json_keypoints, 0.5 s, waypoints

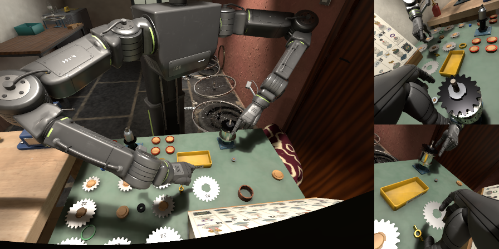R 373 -237 900, -20 6 -98, 26 97 1, 33, tips 13 8 92, 13 71 93, 5 37 62, -8 34 55, -18 33 50. L 339 85 927, -27 -7 -96, -29 96 1, 57, tips 13 8 104, 12 -87 104, 5 -38 53, -9 -35 48, -18 -35 43. Base. Camera 637 -395 1404, -60 44 -66, 59 80 0
{"right": {"points": [396.9, -244.5, 1017.9, 366.1, -263.1, 900.3, 380.0, -211.6, 900.6], "thumb": [12.7, 7.9, 91.9], "index": [12.8, 70.5, 92.7], "middle": [5.5, 37.0, 61.8], "ring": [-8.2, 34.0, 55.4], "little": [-17.9, 32.9, 50.2]}, "left": {"points": [371.8, 93.6, 1042.4, 327.9, 122.1, 927.7, 350.7, 48.1, 926.7], "thumb": [12.6, 7.5, 104.0], "index": [12.5, -87.4, 104.3], "middle": [5.3, -37.7, 53.5], "ring": [-8.6, -34.7, 47.7], "little": [-18.2, -34.6, 43.0]}, "base": [0.0, 0.0, 0.000]}

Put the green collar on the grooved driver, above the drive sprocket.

{"right": {"points": [404.3, -419.7, 975.2, 371.3, -435.5, 857.8, 391.8, -385.6, 857.7], "thumb": [12.5, 8.3, 91.9], "index": [13.0, 70.1, 92.4], "middle": [5.5, 37.0, 61.9], "ring": [-8.2, 34.1, 54.9], "little": [-17.3, 32.9, 49.5]}, "left": {"points": [485.3, 127.1, 1048.3, 469.2, 168.8, 930.0, 463.0, 89.2, 929.7], "thumb": [12.7, 11.0, 103.2], "index": [12.5, -89.8, 103.7], "middle": [5.3, -36.5, 62.6], "ring": [-8.5, -33.6, 54.7], "little": [-17.5, -33.4, 49.3]}, "base": [0.1, 0.0, 0.000]}
